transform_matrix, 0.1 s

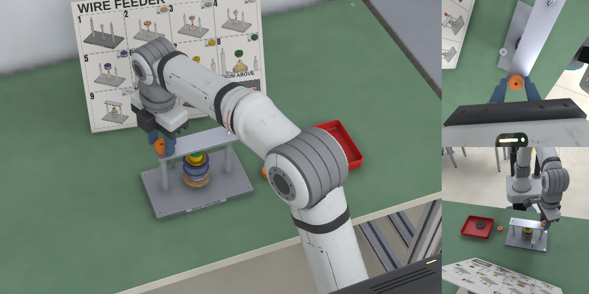R 618 40 1013, 0 0 -100, -98 -19 0, 37. Camera -191 506 2099, 52 -39 -76, -59 -81 2
matrix: 0.194 -0.981 0.001 0.618 -0.981 -0.194 0.000 0.040 0.000 -0.001 -1.000 1.013; gripper: 0.037

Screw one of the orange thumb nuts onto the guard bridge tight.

matrix: 0.678 -0.735 0.001 0.617 -0.735 -0.678 0.001 0.040 0.000 -0.001 -1.000 1.013
